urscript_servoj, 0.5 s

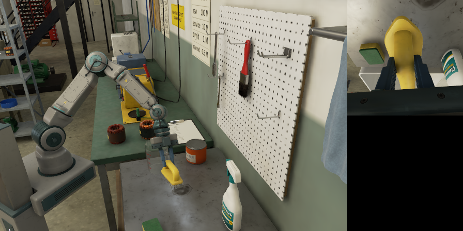R joints 13 43 -54 108 10 34 64, 283 -471 179, -32 -37 -87, 79 -61 -2, 26. Torso joints 615. Camera -516 -1041 861, 76 50 -42, 53 -84 -5
servoj([0.2352, 0.7581, -0.9393, 1.8846, 0.1725, 0.6003, 1.1176])
rq_move(196)
set_torso([0.615])

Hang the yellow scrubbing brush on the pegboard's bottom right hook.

servoj([0.0933, 0.9211, -1.2460, 1.7426, -0.0701, 0.6210, 1.1711])
rq_move(255)
